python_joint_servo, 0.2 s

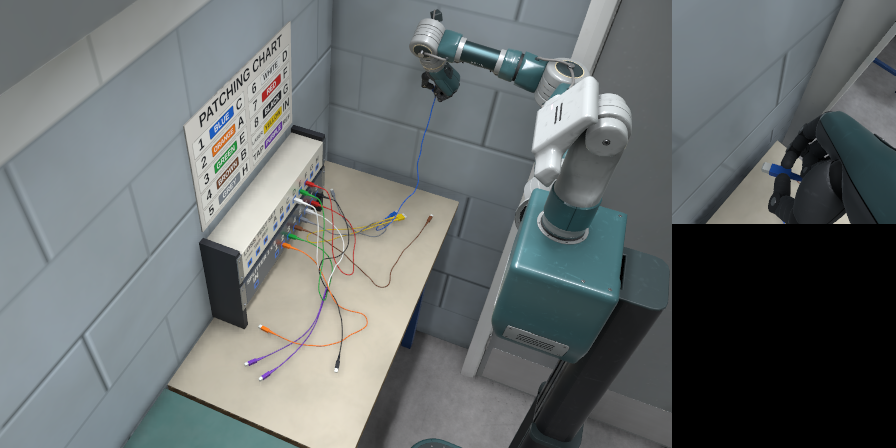R joints 118 84 -113 86 -112 108 -11, 417 -617 417, 40 -27 -88, -90 -29 -32, 0, tips 18 36 106, 18 57 108, 6 45 63, -10 43 56, -22 42 51. Torso joints 873. Base. Camera 146 774 1345, 25 -65 -72, -92 -39 4
arm.servo_j([2.057, 1.468, -1.975, 1.500, -1.953, 1.884, -0.186])
arm.gripper.move(0.000)
arm.move_thumb(0.018, 0.036, 0.106)
arm.move_index(0.018, 0.057, 0.108)
arm.move_middle(0.006, 0.045, 0.063)
arm.move_ring(-0.010, 0.043, 0.056)
arm.move_little(-0.022, 0.042, 0.051)
torso.move(0.873)
base.move(0.000, 0.000, 0.000)

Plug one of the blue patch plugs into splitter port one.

arm.servo_j([2.068, 1.467, -1.998, 1.502, -1.948, 1.875, -0.179])
arm.move_thumb(0.019, 0.042, 0.103)
arm.move_index(0.019, 0.050, 0.104)
arm.move_ring(-0.011, 0.043, 0.056)
arm.move_little(-0.021, 0.041, 0.051)
torso.move(0.894)
